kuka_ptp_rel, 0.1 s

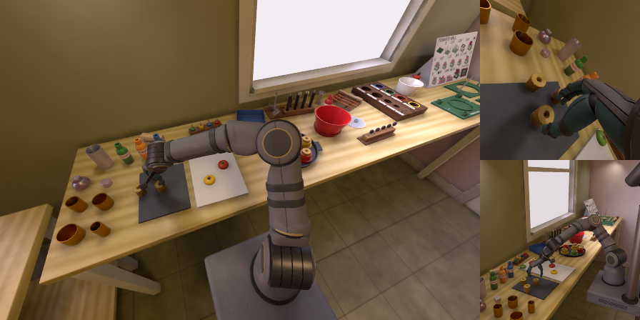R joints -155 -41 -106 106 -73 39 50, 469 278 75, 0 0 -100, 85 53 0, 49, tips 12 8 105, 20 70 105, 5 70 106. Torso joints 494. Base. Camera 12 131 613, 61 -24 -76, -36 -93 0

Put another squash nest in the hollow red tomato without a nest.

PTP_REL {A1 -0.61, A2 -0.27, A3 -1.09, A4 0.33, A5 -1.13, A6 -0.75, A7 1.04}
GRIP(49.9)
